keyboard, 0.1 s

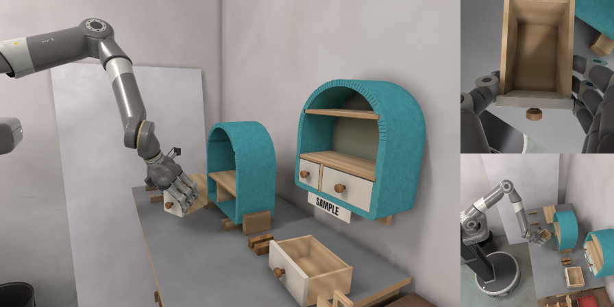R -182 350 846, 28 87 41, 82 0 -57, 82, tips 0 -55 176, 30 50 178, 0 50 178, -30 50 178. Base. Camera 466, 0 22 98, 100 -1 0

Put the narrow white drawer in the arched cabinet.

> a8 f1 w19 e6 x15
